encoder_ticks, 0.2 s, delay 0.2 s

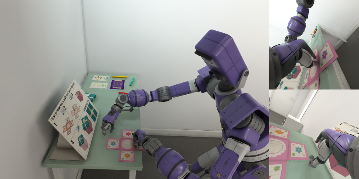R joints 82 20 -44 56 94 -51 -58, 673 -38 870, 20 37 -91, 43 80 42, 36, tips 15 11 112, 15 82 113, 6 44 74, -10 40 66. L joints 62 36 -54 104 69 -33 -55, 514 -15 837, 51 -31 -80, 1 93 -36, 0, tips 12 -36 124, 16 -58 125, 6 -44 74, -10 -40 66. Torso joints 405. Base. Camera 563 798 1653, -3 -87 -50, -100 1 5
2981,2279,1550,2688,3116,1472,1386,36,15,11,112,15,82,113,6,44,74,-10,40,66,2751,2460,1435,3233,2834,1671,1417,0,12,-36,124,16,-58,125,6,-44,74,-10,-40,66,405,0,0,2048

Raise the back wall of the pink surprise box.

2989,2268,1553,2662,3121,1468,1369,37,14,11,112,15,82,113,6,44,74,-10,40,67,2751,2457,1436,3241,2820,1662,1438,7,22,-29,126,16,-59,125,6,-44,74,-10,-40,66,405,0,0,2048
